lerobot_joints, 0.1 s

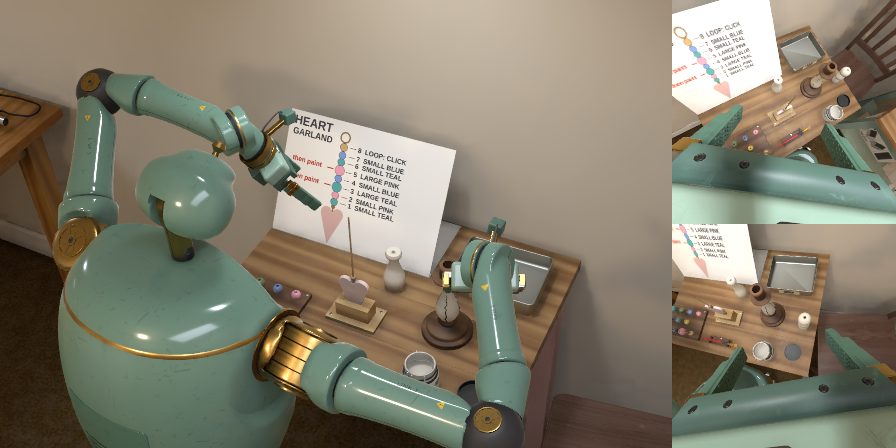R joints 45 93 -22 126 -105 75 -15, 454 -353 1045, 49 29 -82, 51 -86 0, 110. L joints 134 35 -99 125 110 -76 82, 461 47 1108, 47 -32 -82, -56 -83 0, 110. Torso joints 270. Base. Camera -618 -892 2290, 58 46 -67, 57 -82 -7
{"right_j1.pos": 44.9, "right_j2.pos": 93.4, "right_j3.pos": -22.2, "right_j4.pos": 126.4, "right_j5.pos": -104.7, "right_j6.pos": 75.1, "right_j7.pos": -15.3, "right_grip.pos": 100, "left_j1.pos": 133.7, "left_j2.pos": 35.4, "left_j3.pos": -98.8, "left_j4.pos": 124.5, "left_j5.pos": 109.9, "left_j6.pos": -75.6, "left_j7.pos": 81.6, "left_grip.pos": 100, "t1.pos": 270.3, "forward.pos": 0.0, "left.pos": 0.0, "turn_left.pos": 0.0}

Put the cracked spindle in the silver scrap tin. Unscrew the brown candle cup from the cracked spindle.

{"right_j1.pos": 44.8, "right_j2.pos": 93.1, "right_j3.pos": -22.2, "right_j4.pos": 126.1, "right_j5.pos": -104.8, "right_j6.pos": 75.2, "right_j7.pos": -15.6, "right_grip.pos": 100, "left_j1.pos": 133.5, "left_j2.pos": 35.2, "left_j3.pos": -98.8, "left_j4.pos": 124.2, "left_j5.pos": 109.8, "left_j6.pos": -75.6, "left_j7.pos": 81.4, "left_grip.pos": 100, "t1.pos": 270.3, "forward.pos": 2.6, "left.pos": -1.3, "turn_left.pos": -0.3}
